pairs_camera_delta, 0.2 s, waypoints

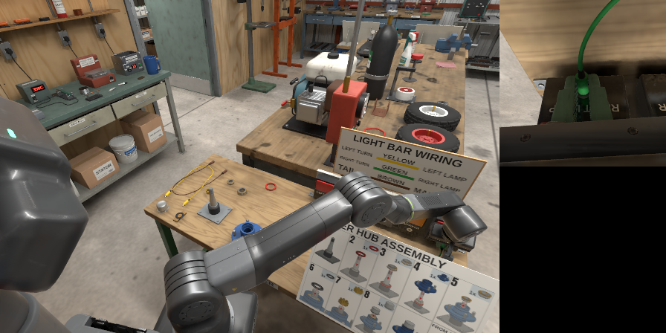R 668 271 915, 32 50 81, -84 -25 49, 12. Base. Camera 852, -4 -79 -61

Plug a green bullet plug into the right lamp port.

position x=+5 y=-4 z=+5 rotation rx=+0.6 ry=+0.5 rz=-0.6 grip=-12 | base forward=+0 left=+0 turn_left=+0.0
